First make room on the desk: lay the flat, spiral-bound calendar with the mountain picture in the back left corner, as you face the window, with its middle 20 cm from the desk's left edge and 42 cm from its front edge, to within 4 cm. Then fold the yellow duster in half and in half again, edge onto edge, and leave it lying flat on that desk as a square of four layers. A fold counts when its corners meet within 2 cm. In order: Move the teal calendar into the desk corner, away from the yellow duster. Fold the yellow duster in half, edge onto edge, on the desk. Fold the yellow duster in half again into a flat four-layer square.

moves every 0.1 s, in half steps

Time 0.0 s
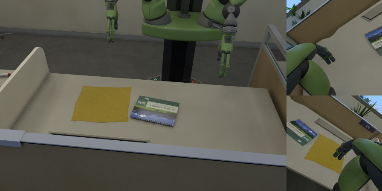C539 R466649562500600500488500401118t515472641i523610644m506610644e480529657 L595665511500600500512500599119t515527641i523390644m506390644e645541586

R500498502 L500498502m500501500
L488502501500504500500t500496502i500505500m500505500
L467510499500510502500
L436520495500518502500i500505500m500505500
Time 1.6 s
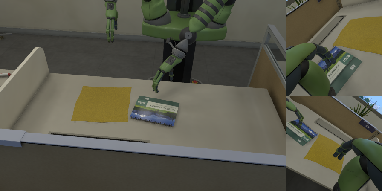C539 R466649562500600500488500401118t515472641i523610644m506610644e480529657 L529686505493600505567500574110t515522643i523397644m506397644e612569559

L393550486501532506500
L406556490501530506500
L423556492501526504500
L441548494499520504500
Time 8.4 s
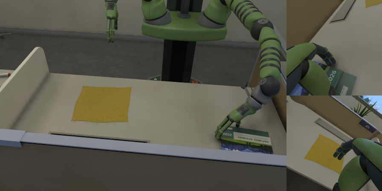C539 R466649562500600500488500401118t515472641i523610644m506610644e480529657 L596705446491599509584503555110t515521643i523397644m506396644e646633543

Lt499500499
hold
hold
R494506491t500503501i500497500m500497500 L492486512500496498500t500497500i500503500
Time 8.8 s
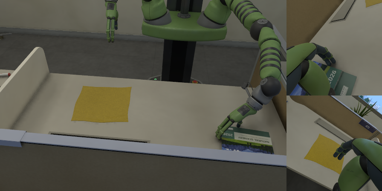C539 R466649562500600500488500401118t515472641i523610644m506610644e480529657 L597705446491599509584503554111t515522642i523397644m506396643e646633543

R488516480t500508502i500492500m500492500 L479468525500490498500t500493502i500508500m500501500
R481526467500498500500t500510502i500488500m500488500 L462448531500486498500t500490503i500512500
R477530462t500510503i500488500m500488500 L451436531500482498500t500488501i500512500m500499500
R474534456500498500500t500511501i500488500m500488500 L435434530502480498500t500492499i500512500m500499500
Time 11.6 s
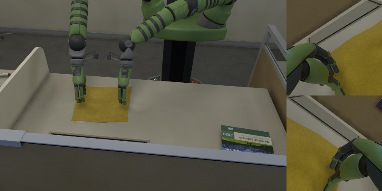C539 R431699497501600504496504400042t515512646i523569644m506570644e437589599 L480699495500600505503495600042t515487646i523430644m506430643e558616571

hold
hold
R502498502500498500500
hold
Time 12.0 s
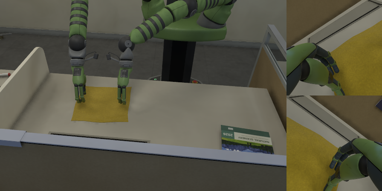C539 R431699497501600504497504400042t515512646i523569644m506570644e437589599 L480699495500600505503495600043t515488647i523430644m506430643e558616571

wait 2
R502496502
L503498503
R504494501
R504492501
L505496503
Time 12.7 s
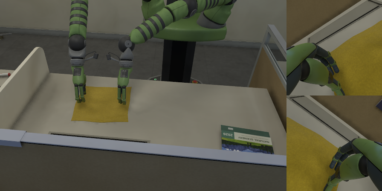C539 R431698497501600504497504400042t515512646i523569644m506570644e437589600 L480699495500600505503495600043t515488647i523430644m506430643e558616571

hold
hold
hold
R501514504500500502500 L501512504
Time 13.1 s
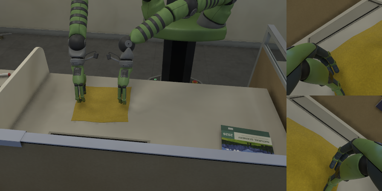C539 R431698497501600504497504400042t515512646i523569644m506570644e437589600 L480699495500600505503495600043t515488647i523430644m506430643e559615571

R501530504500502502500 L499526506
R501538504 L499534506
R501532504 L501530504498500500500
R501522504 L503522503
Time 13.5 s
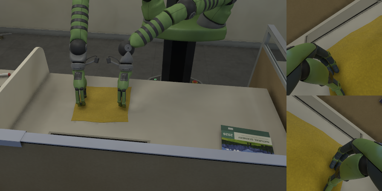C539 R431705497500600504496504400042t515512646i523569643m506570644e437591597 L479705495500600504503496600043t515488647i523431644m506431643e558619572

R502514502 L503516503
R502512502
Rt499500500
R503512503 Li500499500
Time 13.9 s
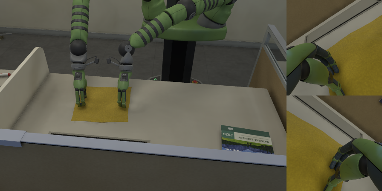C539 R431705497500600504496504400042t515511646i523568643m506569643e437592597 L479705495500600504503496600043t515489646i523431643m506431643e557620572

Ri500502501
hold
Rt500503500i500499501m500498501 Lt500497500i500501501m500502500
Rt500505501i500497501m500496501 L503512505t500495500i500504500m500504500
Rt500505500i500496500m500495500 Lm500504500
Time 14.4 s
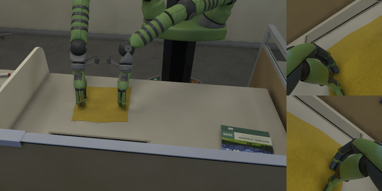C539 R431705497500600504496504400040t515512646i523567644m506567644e437592597 L479705495500600504503496600040t514487646i523433643m506433643e557621572

Rt500505500i500496500m500495500 Lt500495500i500504500m500504500
R501510506i500496500m500495500 L505512503t501495501i500503501m500504501
Rt500499500i500496500m500495500 Lt501495500i500503501m500504501
Rt500499500i500496500m500495500 L505514503t501495500i500504500m500504500
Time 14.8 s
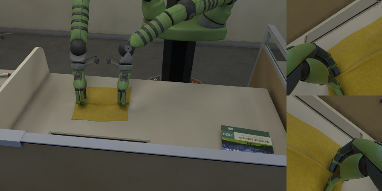C539 R431705497500600505496505400032t515513646i523561643m506560644e437592597 L479705495500600504503496600032t514485646i523438643m506438644e557621572

Ri500496501m500495500 Li500504500m500505500
R503512505i500497501m500495500 Lt500495500i500504500m500505500
Ri500496500m500495500 L505512503t500495500i500504501m500504500
Ri501496500m500495500 Lt500499500i500504501m500505500
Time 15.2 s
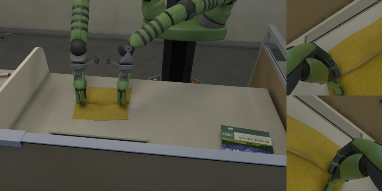C539 R431705497500600504496504400028t515512646i523556644m506555644e437593597 L479705495500600504503496600025t514482646i523443643m506444643e557621572

Ri501496500m500495500 Li500504500m500505500
Ri500496500m500495500 Li500505500m500505500
Ri500496500m500495500 Li500504500m500505500
Ri500496500m500495500 Li500504500m500505500
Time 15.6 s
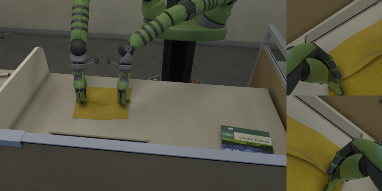C539 R431705497500600505496505400022t515512646i523551643m506549644e437593597 L479705495500600504503496600018t514482646i523449643m506450644e557621572

Ri500496500m500495500 Li500504500m500505500
Ri500496500m500495500 L505514505i500504500m501505500
Ri500496500m500496500 Li500504500m501505500
Ri500496500 Li500504500m500504500
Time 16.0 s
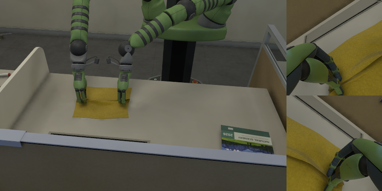C539 R431705497500600505496505400016t515512646i523545643m506542644e437592597 L479705495500600505503495600012t514482646i523454643m506457644e557621572

Ri500495500 Li500504500
Rt501512501i498495497m500496498 Lt501495500i499502499m500502499
Rt501524501i496490494m500493496 Lt501482501i497507496m500505497
R501512506t502535499i495487491m499491494 L505512503t502470499i496513492m499508495
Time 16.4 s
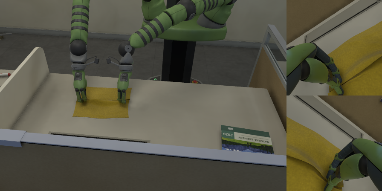C539 R431705497500600505496505400005t515517647i521537640m506537642e437592597 L479705496500600505503495600005t514480647i522459642m506461643e557621572

Rt502532499i497488494m499494496 Lt502467498i496514492m499508495
Rt502529498i496489495 Lt503470497i497512494
R503512503t503529498 L506516501t503471497
Ri497488494 Lt503470496i495512494m499506497
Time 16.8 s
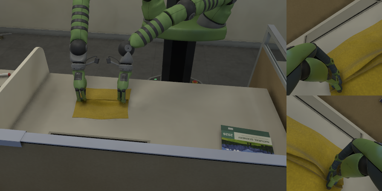C539 R431705497500600505496505400000t513525647i521535641m505535640e437592597 L479705496499600505503495600000t514472647i521463641m506463641e557621572

Li496514493
hold
Lt503470497
Li495512493
hold
R501512504 L507512503
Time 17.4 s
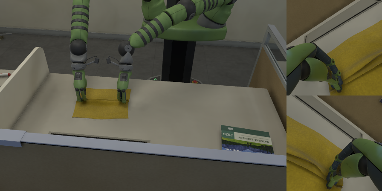C539 R431705497500600505496505400000t513526647i521535641m505535640e437592597 L479705496499600505503495600000t513472646i522464642m505463641e557621572

R501502506 L507504505
R504490509 L510490506
R507470515 L511470512498500498500
R510446518498500500500 L514448517
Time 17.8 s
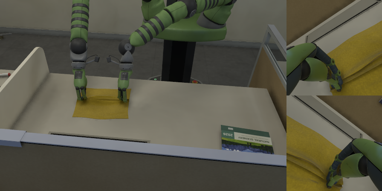C539 R432702498500600505496505400000t513527647i521536642m505536641e438590598 L480703497500600504503496600000t513470647i523464642m505462642e558617572

R514424526496500501500 L516426525
R518418535 L519418533498500498500
R525422548 L522420546498500498500
R531430559498500500500 L529428559498500498500
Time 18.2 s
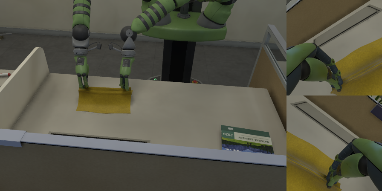C539 R435688505500600503496503400000t513527647i521536642m505536641e440577605 L483688503501600502503497600000t513470647i523464642m505462642e561597573

R535442568 L536440570498500498500
R539450576498500498500 L539450576
R542456579498500498500 L540456579498500498500e528410533
R540460579498500500500 L541460577
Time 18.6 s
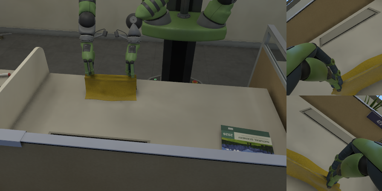C539 R442679519500600501496501400000t513527647i521536642m505536641e445562614 L490679517501600501503499600000t513470647i523464642m505462642e566578579

R537464570498500500500 L536464572
R533472558 L531470559500500500500
R524480546 L522476546
R519484533500498500500 L517482533
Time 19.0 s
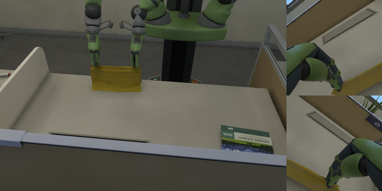C539 R447674529500600500496500400000t513527647i521536642m505536641e452551621 L495674527501600500503500600000t513470647i523464642m505462642e570566585

R512490520 L510490520500500498500
hold
hold
hold
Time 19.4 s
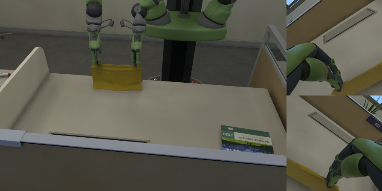C539 R448673531500600500497500400000t513528647i521536642m505536641e453550623 L495673529502600500503500600000t513470647i523464642m505462642e570564587

R502498502
hold
hold
hold
